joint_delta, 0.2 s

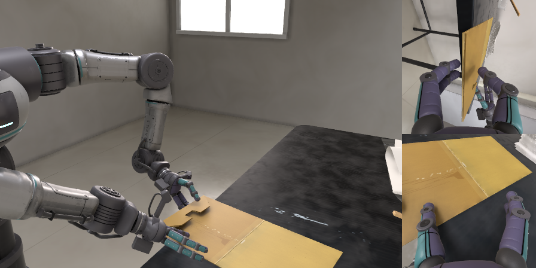R joints 78 -11 56 68 6 36 -2, 403 160 24, 66 56 -50, 74 -61 28, 83, tips 0 -50 97, 8 49 97, -8 49 97. L joints 93 59 7 108 116 -70 -19, 317 304 5, 93 -21 -31, 30 -7 95, 21, tips 0 17 96, 8 -16 97, -8 -16 97. Torso joints 263. Camera 694 -286 428, -49 80 -34, 85 52 0

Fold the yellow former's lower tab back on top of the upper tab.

R498496496495500502497500t500499499 L501500500500500501500490t500495500i500506500m500505500
